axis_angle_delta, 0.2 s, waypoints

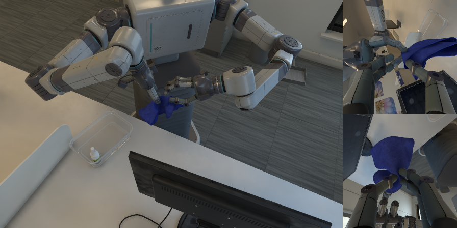R 440 -183 402, 12 32 -94, -99 -1 -13, 2, tips 0 -13 146, 12 6 147, -12 6 148. L 464 -140 427, -34 -87 -37, 24 30 -92, 24, tips 0 21 146, 12 -20 147, -12 -20 146. Camera 1004 -353 1080, -56 23 -79, 33 94 4

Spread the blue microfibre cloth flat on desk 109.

right position: 0.0 0.0 0.0; rotation: -0.04 -0.39 0.92 0.1; gripper: 0.0; thumb: 0.0 1.0 -0.4; index: 0.0 -0.8 -0.3; middle: 0.0 -0.8 -0.3
left position: -0.4 -0.6 -0.2; rotation: -0.53 -0.31 -0.79 8.6; gripper: 2.4; thumb: 0.0 0.0 -0.1; index: 0.0 0.0 0.0; middle: 0.0 0.0 0.0
